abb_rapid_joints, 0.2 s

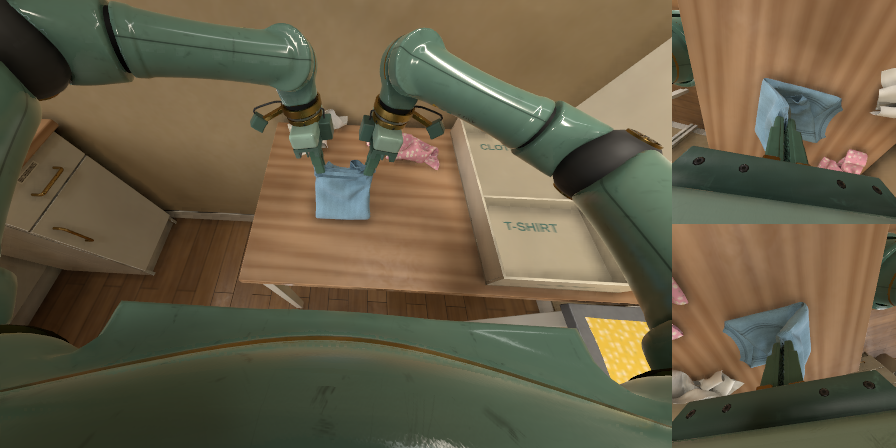R joints 78 22 -73 91 119 -114 14, 478 -52 134, -11 17 -98, -99 -1 11, 3. L joints 104 24 -108 93 127 -80 -2, 477 59 135, -10 -17 -98, 100 -1 -10, 4. Torso joints 317. Base. Head 3 64. Camera 137 4 531, 44 3 -90, 6 -100 0
T_ROB_R: MoveAbsJ [77.7,22.2,-72.7,91.3,118.7,-114.0,13.5], vmax, fine, tool0;
T_ROB_R: g_MoveTo 3.4;
T_ROB_L: MoveAbsJ [103.6,23.6,-107.9,93.0,126.6,-79.7,-2.4], vmax, fine, tool0;
T_ROB_L: g_MoveTo 3.6;
Set_torso [316.5];
Set_base [0.0,0.0,0.0];
Set_head [3.3,63.6];

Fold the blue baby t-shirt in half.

T_ROB_R: MoveAbsJ [77.2,19.7,-71.8,83.7,117.6,-113.9,8.3], vmax, fine, tool0;
T_ROB_R: g_MoveTo 2.9;
T_ROB_L: MoveAbsJ [101.0,21.2,-106.9,84.9,128.9,-81.7,-7.3], vmax, fine, tool0;
T_ROB_L: g_MoveTo 0.0;
